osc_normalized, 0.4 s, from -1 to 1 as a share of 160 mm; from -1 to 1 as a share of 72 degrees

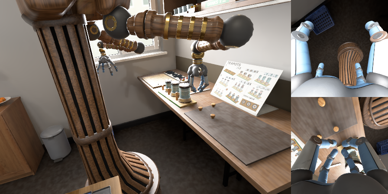R 592 -221 156, 0 0 -100, -11 99 0, 29, tips 0 -27 176, 24 0 175, 0 22 175, -21 0 175. L 267 687 209, 0 0 -100, 100 7 0, 195, tips 0 110 179, 110 0 179, 0 -110 179, -110 0 179. Base. Camera -200 -908 570, 45 80 -39, 84 -52 -12

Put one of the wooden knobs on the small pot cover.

[-0.026, -0.147, -0.170, 0.001, 0.003, 0.224, 0.58, 0.000, -0.016, 0.014, 0.031, 0.000, 0.017, 0.000, 0.035, 0.017, -0.036, 0.000, 0.017, 0.000, 0.000, 0.000, 0.000, 0.000, 0.000, -1.00, 0.000, 0.000, 0.000, 0.000, 0.000, 0.000, 0.000, 0.000, 0.000, 0.000, 0.000, 0.000, 0.000, 0.000, 0.000]
